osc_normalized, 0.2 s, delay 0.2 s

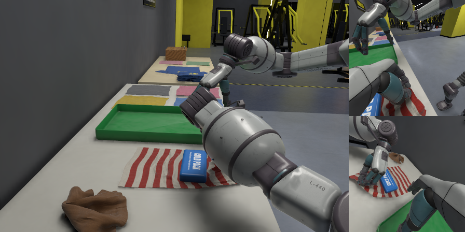R 632 -211 143, 0 1 -100, 84 54 0, 119, tips 21 -14 152, 30 130 153, 6 130 154. L 561 -9 53, -46 2 -89, 3 100 1, 0, tips 23 -50 151, 29 -70 153, 6 -68 154. Base. Camera 701 849 465, 6 -95 -32, -100 -7 2

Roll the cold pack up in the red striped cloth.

[0.000, 0.000, 0.000, 0.000, 0.000, 0.000, -1.00, 0.000, 0.000, 0.000, 0.000, 0.000, 0.000, 0.000, 0.000, 0.000, -0.023, 0.000, -0.032, -0.010, -0.142, 0.000, 1.00, 0.000, 0.000, 0.000, 0.000, 0.000, 0.000, 0.000, 0.000, 0.000, 0.000, 0.000, 0.000]
